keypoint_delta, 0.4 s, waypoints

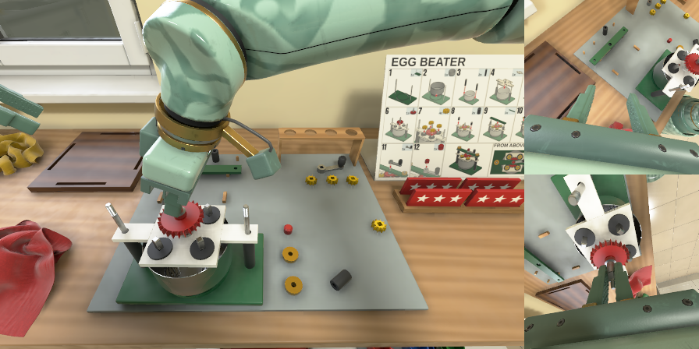R -116 250 222, -35 94 4, -13 -1 -99, 11. L -366 190 347, 53 79 30, 48 0 -87, 50. Base. Head 0 42. Camera 1279, 0 67 74, 100 0 0

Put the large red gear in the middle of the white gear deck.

R499521502499500489502501510 L499500500 B500501500
